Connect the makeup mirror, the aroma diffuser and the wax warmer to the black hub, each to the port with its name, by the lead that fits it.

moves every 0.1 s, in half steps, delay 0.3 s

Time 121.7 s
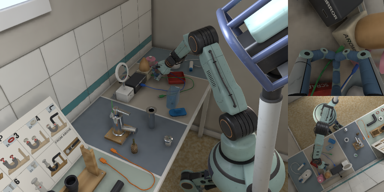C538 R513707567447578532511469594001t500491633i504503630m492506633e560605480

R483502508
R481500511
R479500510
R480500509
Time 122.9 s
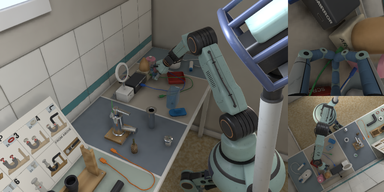C538 R510707568447579532511469595000t500490633i502502629m489506634e559606480

hold
R498500499
R504500498
R504500498
Rt500511492i493495493m516490487
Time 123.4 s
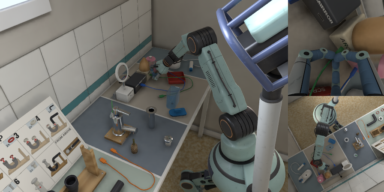C538 R510707568447579532511469595000t500490633i502502629m489506634e559606480

Ri493495494m515491488
hold
hold
Ri492494493
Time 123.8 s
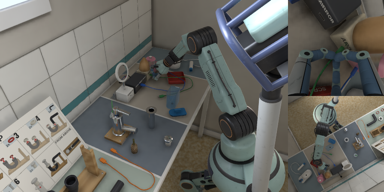C538 R511707567447579532511469595000t500491633i503503630m491506634e560606480

R503500499m515490487
hold
Rt500512491i490494491m516489486
Rt500513490i489493490m517488484
Rt500514489i487492488m519488482
hold
Rt500512490i489493490m517489484
Rt500504494i498498496m508494491
Rt500495499i508504501m497500497
Rt500491500i512506503m493502499
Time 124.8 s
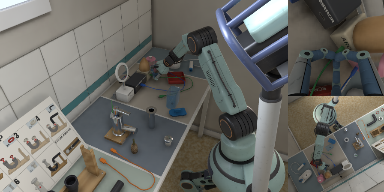C538 R511707567447579532511469595000t500491633i503503630m491507634e560606480

hold
Rt500495501
hold
Rm499501500
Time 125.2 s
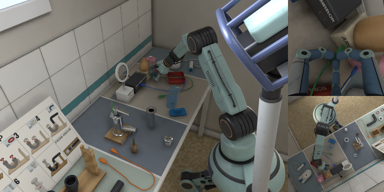C538 R511707567447579532511469595015t500483633i512507632m487508632e560606480

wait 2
R503498499
R503496499
R504490498502500501500
R504484498502502501500
R506474494504498500500
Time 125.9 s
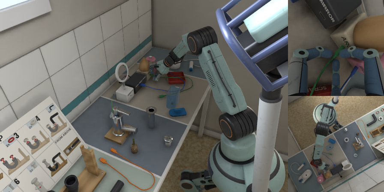C538 R512706567447579532511469595020t500482633i515509632m484509633e560606480

R509462489506492499500
R510458480507484497500
R513464468507472493500
R515474455506460490500
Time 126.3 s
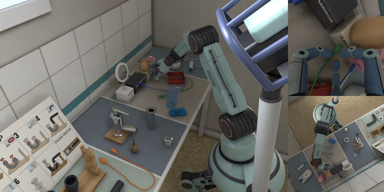C538 R513702566447578533510467594020t500482633i515509632m484509633e561602477

R517482440506450487500
R519492429504444486500
R520498425503442488500
R520500425500440488500
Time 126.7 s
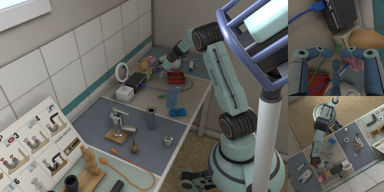C538 R515695558444579524485462591020t500482633i515509632m484509633e564597472

R521502423499438490500
R519506429497440491500
R517512433495440492500
R515522443493440493500
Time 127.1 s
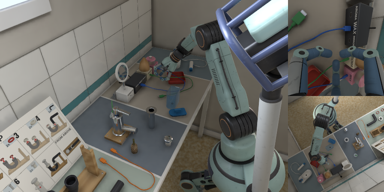C538 R520694541446584502445463575020t500482633i515509632m484509633e566594468

R512534455492440495500
R508542469489448498500
R504546479489456498500
R503538488491466499500
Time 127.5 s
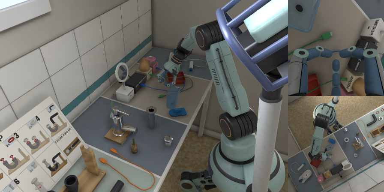C538 R523697528454586479419468549020t500482633i515509632m484509633e565596470

R502528494493478500500
R500516496496488500500
hold
hold
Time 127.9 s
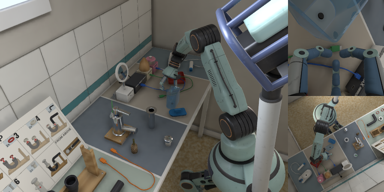C538 R525706522466584458406472520020t500482633i515509632m484509633e561605480

R500500500
hold
R500502500
R499506497
R499510494
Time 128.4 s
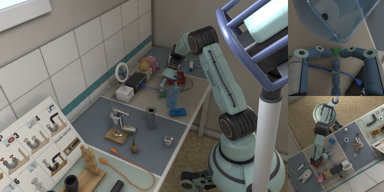C538 R525707522468584456405472517020t500482633i515509632m484509633e561606480

R499510494
R499510494501498498500
R499510494
R499510497500500500500
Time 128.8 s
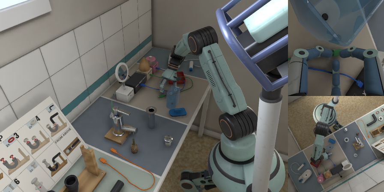C538 R525709521468584456405473517020t500482633i515509632m484509633e560606481

R500512500
R500512500
R500510500
R500508500
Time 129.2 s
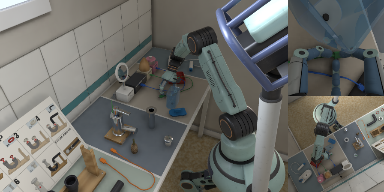C538 R525711520468584456405473516020t500482633i515509632m484509633e560607481

R500500500
hold
hold
hold
hold
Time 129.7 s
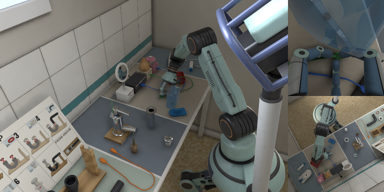C538 R525712520469584456405473516020t500482632i515509632m484509633e560607481

hold
Rt500501500i499500500m501499500
R500502500t500505500i496498500m504497500
R500504500
Rt500505500i496497500m504498500
R500504500t500504500i496497500m505498500
R500504500t500504500i496497500m505498500
R500504500t500504500i496498500m504497500
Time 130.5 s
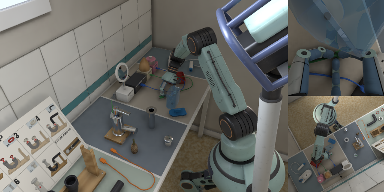C538 R525713520468584456405473516011t500487633i512507633m488507633e560607481

Rt500499500i499500500m504497500
R500506500t500502498i497498498m503498498
Rt500504497i494497496m506497496
hold
R498500499t500505497m506496495
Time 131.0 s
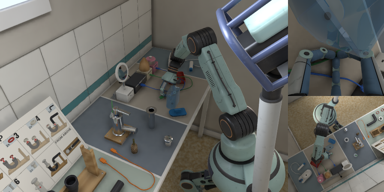C538 R525713520468584456405473516006t500489633i510506633m491505634e560607482

R498492499i496498498
R500484500t500505497i496498498m506495495
R502476501
R503474502
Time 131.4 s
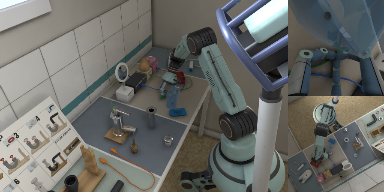C538 R525712520468584456405473516002t500490632i506504630m493506633e560607481

R504478500i496498498
R503486499
R502496501
hold
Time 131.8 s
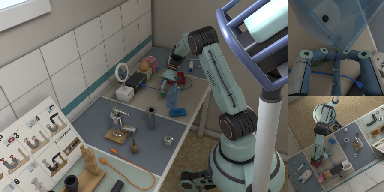C538 R526707520468584456405473516001t500491632i506503630m493506633e561605479

hold
hold
hold
R498500499
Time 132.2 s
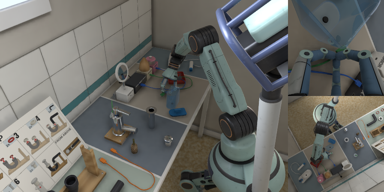C538 R526707520468584456405473516001t500491632i506503631m492506633e561605479

R497500501
hold
hold
hold
R493496503502498501500t500508495i493496495m510493492
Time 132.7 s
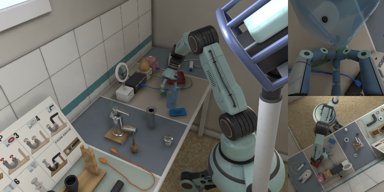C538 R526707521468584456405473516001t500491633i506503631m492506633e561605479

R487490506503498502500t500510493i491495492m512492489
R476484511508498503500i490495493m513491489
R467480514508498505500
R460478515509506508500
R459478512507518512500
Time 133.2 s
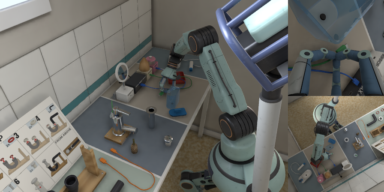C538 R523705522468585458405471514000t500491632i505503630m492506633e560604479

R461482508505532515500
R465488506502544516500
R467492503497552515500t500511492i489494491m514490487
R468494501495556516500t500512492i488493490m516490486
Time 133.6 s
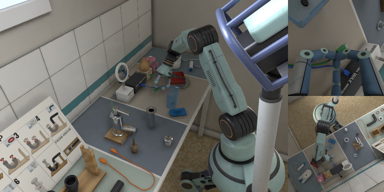C538 R514701525457584467410463524000t500491633i505503631m492506633e560602475

R468496501495560516500t500510493i490494492m513491488
R469498499494560513500t500511492i489493491m515490487
R472502499491558511500t500513491i487492489m517489485
R474508500489558510500t500512492i488493490m515489486
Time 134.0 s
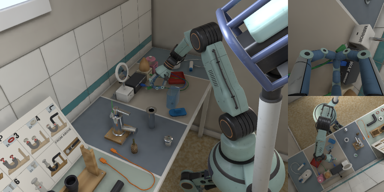C538 R506699526438577488433455559000t500491633i505503631m493506634e561597469

R478514500488558507500t500510493i490494492m513490488
R482522498485558505500t500511492i489493491m514490487
R489524495486550503500t500512491i487492489m516489485
R495524497487540501500i488493490m515489486
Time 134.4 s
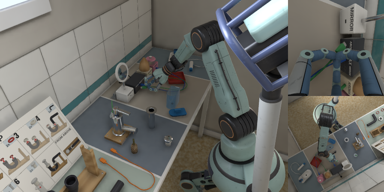C538 R501701526432573508463457582000t500492633i505503631m493506634e560594464

R497518498490530501500t500510493i489494492m514490488
R498512496493520500500
Ri489494491
R500502500500502500500
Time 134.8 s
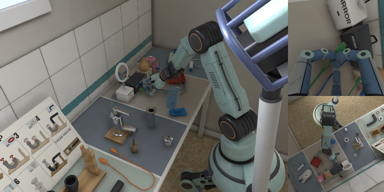C538 R499706526438574525497466594000t500492633i505503631m493506634e557593459

hold
hold
hold
R494498501503508502500
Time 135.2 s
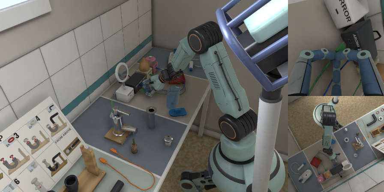C538 R499707526439574527501467594000t500492633i505503631m493506634e557593459

R490500505506516506500
R490502505506516506500
R491502503504512505500
R491500503503508502500
R490500505502504501500
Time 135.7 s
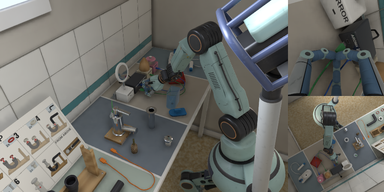C538 R498707527439572533508465593000t500492633i505503631m493506634e556593458

R490500505
R490500505
R490500505
R488500507t500512491i488493489m516489485
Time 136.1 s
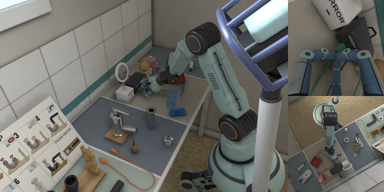C538 R495707528439570537514463592000t500492633i505503631m493506634e554594458

R486500507t500513490i486492488m517488484
R483500508t500514489i485491486m519487482
R482500510
R482502510
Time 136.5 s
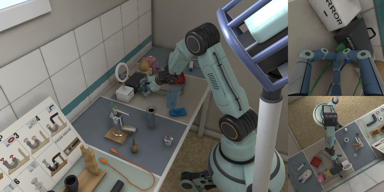C538 R494707529440571537514463592000t500492633i505503631m493506634e554594458

R480500509
R476500511
R472500513
R470500514
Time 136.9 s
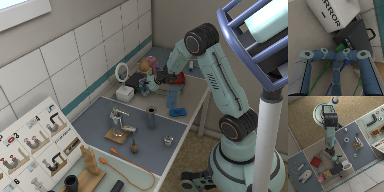C538 R493707529440571537514463592000t500491633i505503631m492506634e553595459

R467500514
R496502502500500500500
hold
hold
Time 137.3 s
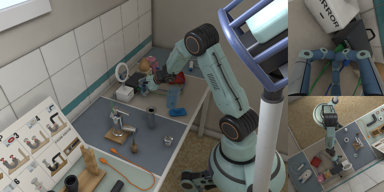C538 R492707530440571537514463592000t500490633i504502630m491504634e553595459

hold
hold
hold
R498500499501500503500
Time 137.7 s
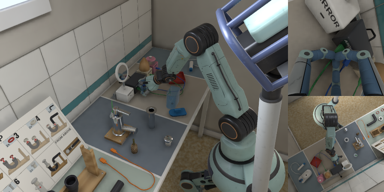C538 R492707530440571537514463592000t500490633i505502630m492505634e553595459

R502500497
R505500496
R504500498t500512491i489494491m515490486
Rt500513491i488493490m516489485
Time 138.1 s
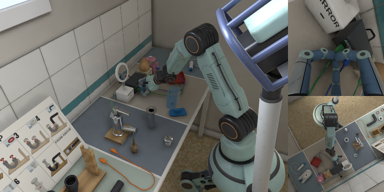C538 R492707529440570538514463592000t500491633i505503631m492505634e553595459

Rt500512492i489494491m515490487
Rt500511492i490494491m514490487
Rt500506494i495497494m509493490
Rt500497497i504502498m500498495
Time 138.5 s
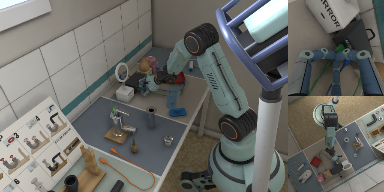C538 R493707529440570537514463592000t500491634i505503631m492506635e553594458

Rt500491499i510505501m493502498
Rt500490500i510506502m491503499
Rt500493501m491504501
Rm496502500
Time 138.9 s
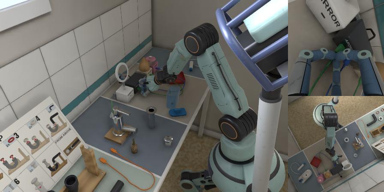C538 R493707529440570537514463592004t500489631i508504630m491506632e553594458

Rm499501500
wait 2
R501500498
R503496499
R504490498
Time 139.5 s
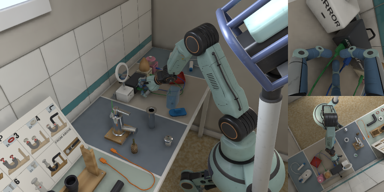C538 R493707529440570537514463592021t500482632i515509633m484509632e553594458

R505482496502500501500
R505470496503502502500
R505450492505504503500
R503434485507506504500
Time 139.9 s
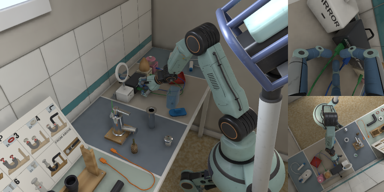C538 R494706529440570538514463592021t500482632i515509633m484509632e554594458

R498416477506510506500
R496406473505514508500
R492398469503516509500
R491396466503518509500
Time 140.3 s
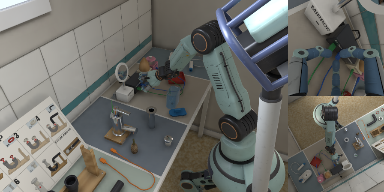C538 R494691526439566544520459589021t500482633i515509633m484509632e560586446

R488400459502518511500
R486408451499516513500
R482428436495510516500
R478452424490504515500
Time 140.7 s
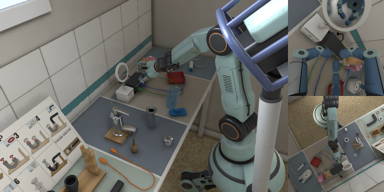C538 R492669519441560554535459584021t500482632i515509633m484509632e571580430

R473474409486504507500
R469490397486504500500
R469500390484502499500
R468504387483498501500
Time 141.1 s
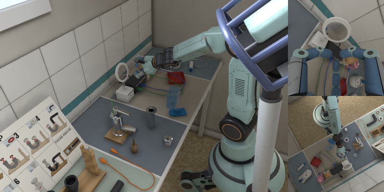C538 R488657503439558554543468584021t500482632i515509633m484509632e582577419

R468504387481496500500
R468504387481496500500
R467506389481498500500
R468504387481498500500
